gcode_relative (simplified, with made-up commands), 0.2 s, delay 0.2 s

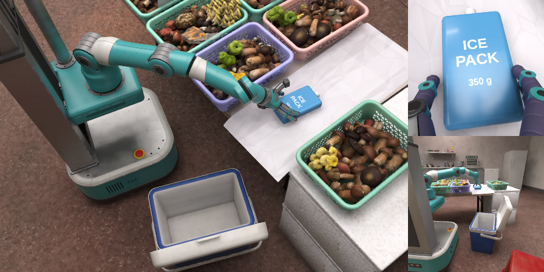R 614 -390 583, 71 -3 -71, -1 -100 3, 92, tips 0 -53 125, 10 49 126, -10 58 124. Camera 131 -1092 1773, 12 51 -85, 93 -37 -8

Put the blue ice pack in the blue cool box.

G91 G1 X0.3 Y0.3 Z-0.2 A0.0 B0.0 C0.0 S105.9
M100 (index) 0.0 4.6 -1.0
